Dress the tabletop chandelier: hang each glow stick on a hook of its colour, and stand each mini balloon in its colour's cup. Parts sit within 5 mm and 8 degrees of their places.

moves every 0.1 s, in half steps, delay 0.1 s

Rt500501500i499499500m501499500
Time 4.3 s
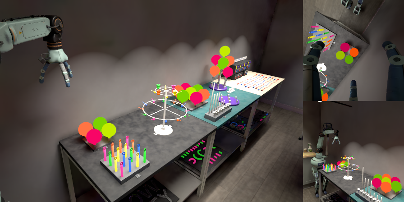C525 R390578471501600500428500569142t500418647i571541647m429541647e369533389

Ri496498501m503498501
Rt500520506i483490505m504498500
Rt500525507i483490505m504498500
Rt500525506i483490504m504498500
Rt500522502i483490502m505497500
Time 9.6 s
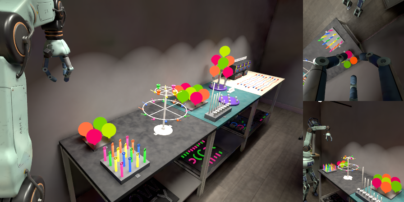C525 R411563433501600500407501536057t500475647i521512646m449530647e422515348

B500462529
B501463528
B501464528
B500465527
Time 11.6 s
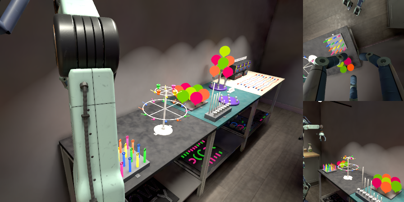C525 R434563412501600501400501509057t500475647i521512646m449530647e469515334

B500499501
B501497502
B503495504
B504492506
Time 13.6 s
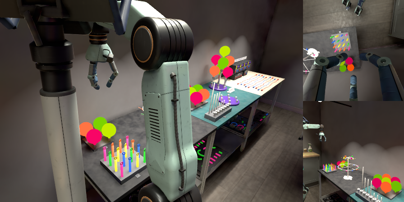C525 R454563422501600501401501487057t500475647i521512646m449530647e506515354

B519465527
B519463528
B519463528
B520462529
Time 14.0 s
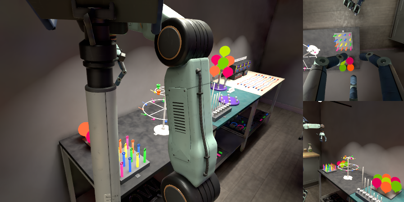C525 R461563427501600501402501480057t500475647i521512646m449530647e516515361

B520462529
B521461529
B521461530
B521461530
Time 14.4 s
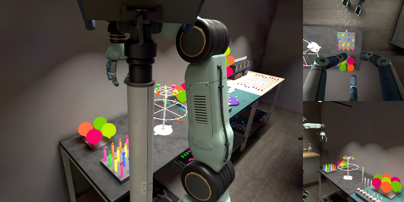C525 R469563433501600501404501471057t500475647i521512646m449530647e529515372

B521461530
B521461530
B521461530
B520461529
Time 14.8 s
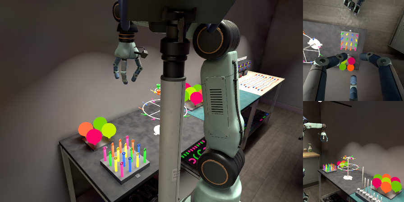C525 R476563440500600501407501462057t500475647i521512646m449530647e541515385

B520461529
B520462529
B520463529
B520463529
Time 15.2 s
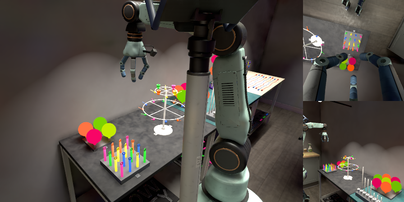C525 R483563448500600501412501453057t500475647i521512646m449530647e555515402

B519464527
B518465526
B518466526
B518467526
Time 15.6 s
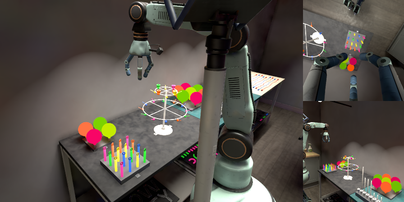C525 R488563455500600501416501446057t500475647i521512646m449530647e564515416

B517468524
B516469523
B515471522
B514472521
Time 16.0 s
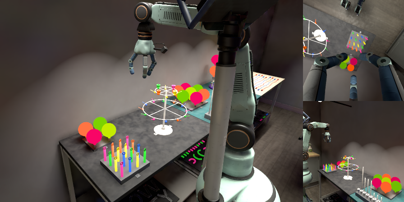C525 R492563462500600501420501440057t500475647i521512646m449530647e571515428

B513474520
B513476519
B512477518
B511478516
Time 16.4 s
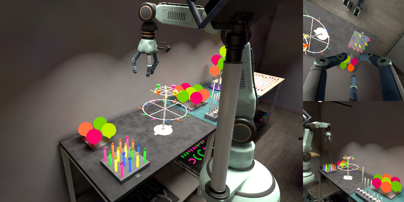C525 R495563467500600501423501436057t500475647i521512646m449530647e574515436

B510481514
B509483513
B508485512
B507487510
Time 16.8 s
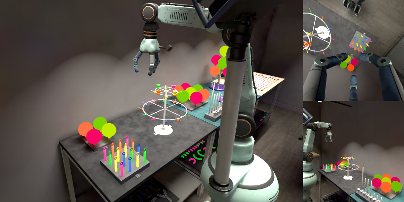C525 R497563471500600501426501433057t500475647i521512646m449530647e578515444

B505489508
B504491507
B504492506
B503495504
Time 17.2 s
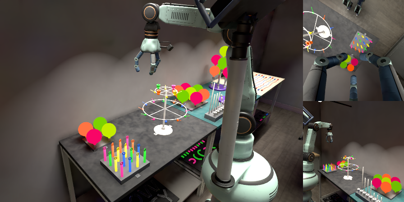C525 R498563474500600501428501431057t500475647i521512646m449530647e579515449

B501497502
hold
hold
hold
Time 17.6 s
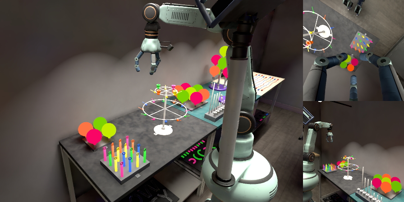C525 R498563474500600501428501430057t500475647i521512646m449530647e580515450

hold
R494510498
R488526495
R474554491500502500500
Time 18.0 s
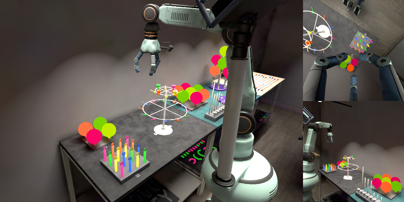C525 R497565474500600501428501430057t500475647i521512646m449530647e579515450

R459578489500506503500
R447598489502514504500
R438606487502520504500
R432610484502522507500
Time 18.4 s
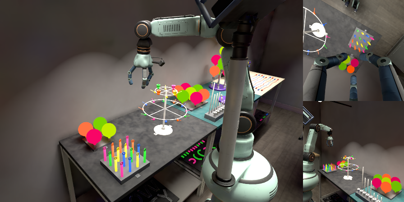C525 R488583472499600502423500436057t500475647i521512646m449530647e574516451

R429610485502524507500
R429608485502524507500
R428608486504524508500
R428610486505526510500
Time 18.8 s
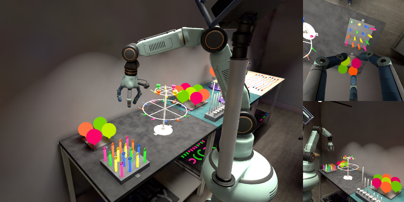C525 R470610468495600505412497452057t500475647i521512646m449530647e556524452

R426610485504526508500
R427608488504526508500
R425608486505526510500
R425608486506526508500
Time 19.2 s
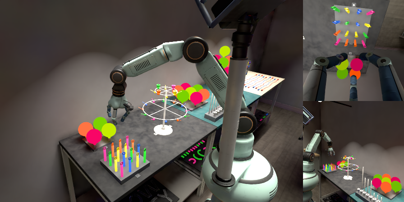C525 R455631466491599509405494468057t500475647i521512646m449530647e543533452

R428606486505526507500
R438600487505522507500
R452590491503518505500
R471566494502510504500
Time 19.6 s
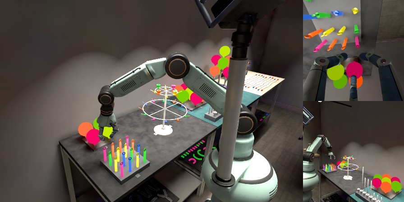C525 R440656463490598514401492486057t500475647i521512646m449530647e523554450

R488542498
R497518500
R500504500502500501500
R500500500
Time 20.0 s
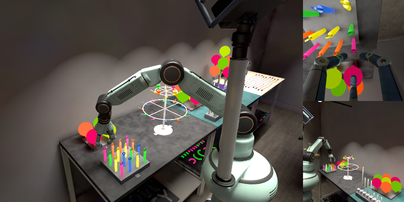C525 R438661463489598515401491488057t500475647i521512646m449530647e521557450

hold
hold
R499510502
R499522502
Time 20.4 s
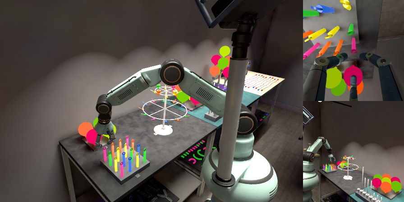C525 R438662463489598515401491488057t500475647i521512646m449530647e521557449

R500538500
R500548500
R500542500
R500528500
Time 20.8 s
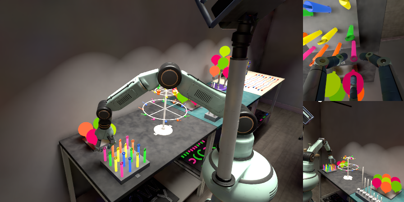C525 R438670463489598515401491488057t500475647i521512646m449530647e518561450

R500514500
hold
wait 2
Rt500503501i498498501
hold
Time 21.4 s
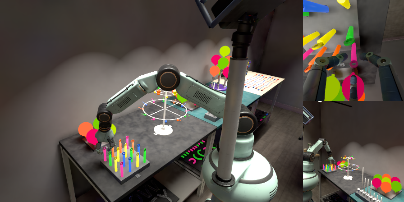C525 R438673463489598515401491488057t500475647i521512646m449530647e517563450

Rt500503501i497499501
Rt500504500i497499500
Rt500505500
Rt500505499i498498500
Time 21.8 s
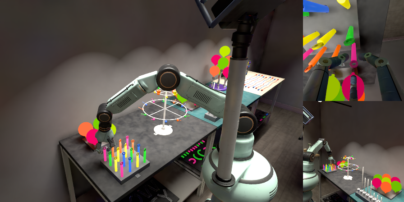C525 R438673463489598515401491488052t500480648i518511647m449530647e517563450

Rt500506499i498498500
Ri497498500
Ri497498500
Ri496498500
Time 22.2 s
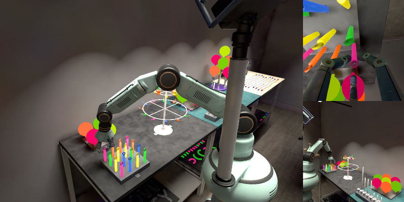C525 R438673463489598515401491488045t500486647i516509647m449530647e517563450

Ri496498499
Ri495498499
R500498500t500501499i495497498
R500486500t500502499i495496497
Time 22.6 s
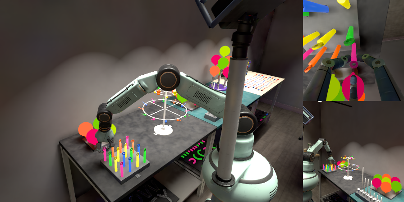C525 R438673463489598515401491488044t500486647i513509648m449530647e517563450

R500468500i496495497
R502436501t500503499i496494497
R509408502t500504499i497494497
R523392507500498500500
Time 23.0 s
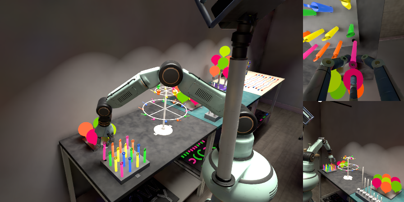C525 R439662463488598516401490488043t500485647i512508647m449530647e520559450

R542384512500494500500
R564390520498492499500
R583406526498492499500
R602424531500490500500
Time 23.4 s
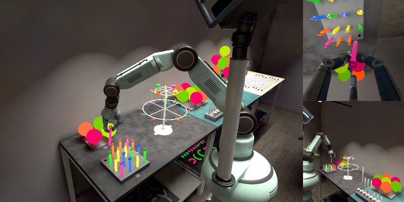C525 R452636467487598514402490482043t500486647i512507646m449530647e538537451

R612442535501488498500
R618456537500488497500
R622468538500488497500
R624476542500486497500
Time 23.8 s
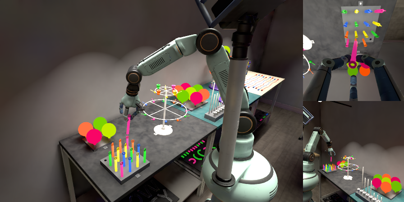C525 R478626475485598513404489473043t500486647i512507646m449530647e561521453

R622478545500486497500
R620480550500484497500
R622484554498484499500
R620488560500484500500
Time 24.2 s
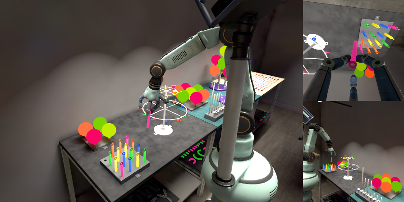C525 R501622483484598511408490463043t500486647i512507646m449530647e578515452

R616492564501482498500
R612494569501482498500
R613498574500482497500
R609502579500480497500
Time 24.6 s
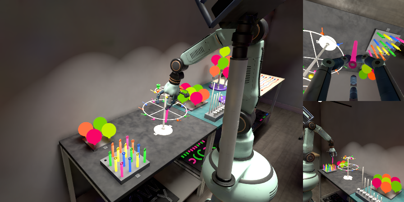C525 R530620499482598508414489450043t500486647i512507646m449530647e595512445

R605506583501480498500
R598510588503480497500
R594514593503478497500
R593518597501478498500
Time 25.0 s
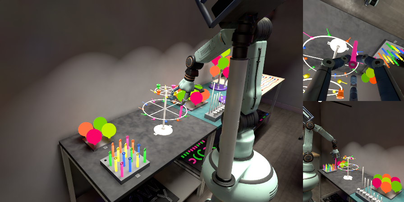C525 R551622517481598505424489436043t500486647i512507646m449530647e593513448

R589520602501478498500
R584526605501478498500
R578532606501478498500
R568548599503478497500
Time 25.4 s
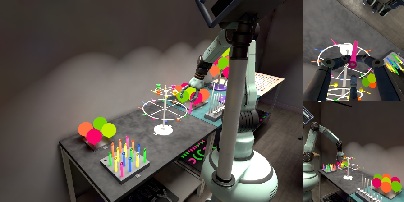C525 R570627539480598501436488424043t500486647i512507646m449530647e591516467

R554564591503480497500
R531580568501486498500
R508586543501492498500
R496568520
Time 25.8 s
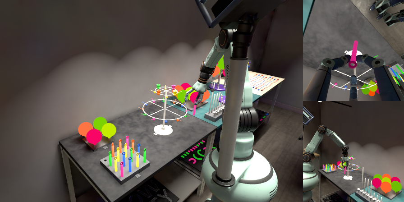C525 R577640553481598499444489418043t500486647i512507646m449530647e592523484

R494544508
R497522500
R498508499
hold
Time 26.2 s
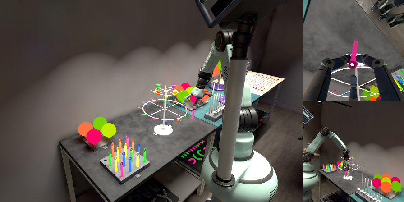C525 R576649554482598500445490417043t500486647i512507646m449530647e590528491

hold
R498506499503494500500
R497512497503488500500
R495520493506482500500
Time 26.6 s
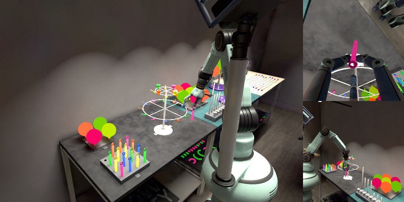C525 R576650554482598500448491415043t500486647i512507646m449530647e590528491

R494526492510476501500
R494522492508478499500
R497514495506486500500
R500506497503492500500
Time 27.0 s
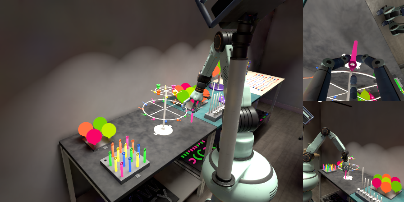C525 R575654553482598503461496408043t500486647i512507646m449530647e589529492

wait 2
R500500500
hold
R494504500
R490506499
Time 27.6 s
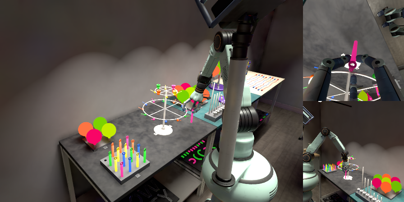C525 R574655553482598503463496407043t500486647i512507646m449530647e589529492

R484508500
R480510499
R474514499
R473514501
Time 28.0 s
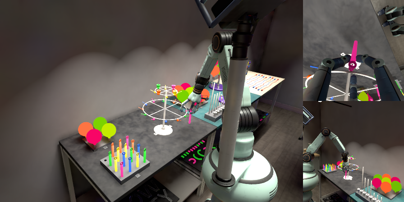C525 R570657553482598503463496407043t500486647i512507646m449530647e587530494

R476514501
R484510500
R493504499
hold
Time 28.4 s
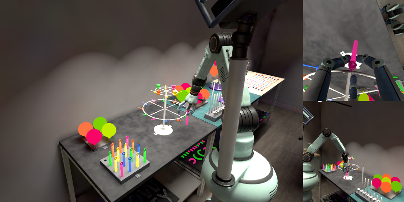C525 R566659553482598503463496407043t500486647i512507646m449530647e585531495

hold
Rt500497499i503501500m503498500
hold
Rt500497499i503501500
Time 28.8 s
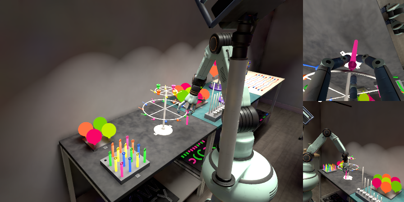C525 R566659553482598503463496407044t500484647i513508646m450529647e585532495

Rt500497499i502502500
Rt500496500i502502500
Rt500495500i503502499
Rt500494501i503501500
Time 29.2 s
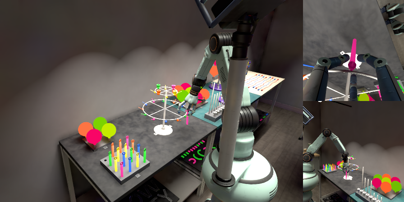C525 R566659553482598503463496407048t500479646i516510646m451528647e585532495

Ri504502500
Rt500498500i504502501
hold
hold
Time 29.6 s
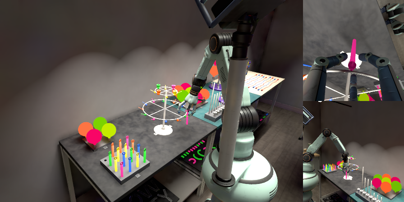C525 R566659553482598503463496407054t500475646i520512646m451528647e585532495

hold
R500488500i501500500
R500470500
R500446500
R498428496
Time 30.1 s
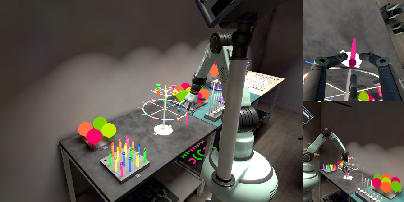C525 R566656553482598503463496407054t500475646i521512647m451528647e586530493

R492414478
R489414454
R482432425
R472458403
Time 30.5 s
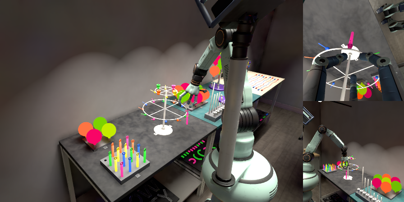C525 R565638548482598504463497407055t500475646i521512647m451528647e587522479

R456480397499508502500
R440498397497516503500
R428508402496524505500
R418510407496528505500
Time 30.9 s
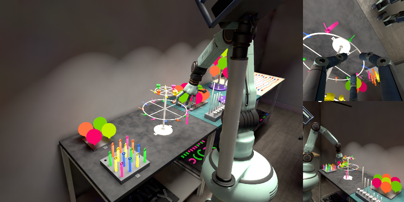C525 R553633523481598505455496411055t500475646i521512647m451528647e589514458

R413512411498532506500
R408514414496534507500
R407514418496534507500
R407514418499534507500
